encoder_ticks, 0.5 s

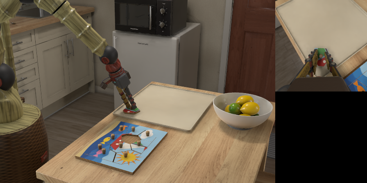R joints -16 -6 47 96 28 24 -51, 565 204 45, 30 28 -91, 68 -73 0, 26. Torso joints 31. Base. Camera 903 -1303 743, -19 91 -38, 98 20 0
1870,1980,2584,3139,2362,2318,1470,26,31,0,0,2048

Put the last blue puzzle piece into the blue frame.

1869,1982,2586,3138,2363,2316,1469,0,31,0,0,2048
